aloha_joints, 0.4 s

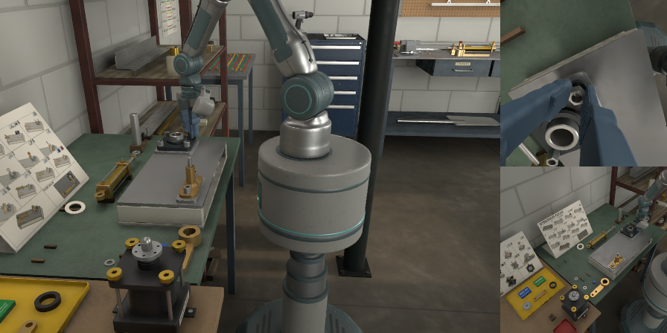R joints 26 26 123 -1 32 -75, 424 -194 932, -1 0 -100, -76 65 1, 18. Torso joints 207. Base. Camera 69 1198 1441, 10 -91 -41, -99 -11 0
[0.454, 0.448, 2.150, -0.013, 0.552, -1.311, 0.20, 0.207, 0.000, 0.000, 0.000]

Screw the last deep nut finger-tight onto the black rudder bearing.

[0.441, 0.456, 2.137, -0.009, 0.558, -0.361, 0.00, 0.207, 0.000, 0.000, 0.000]
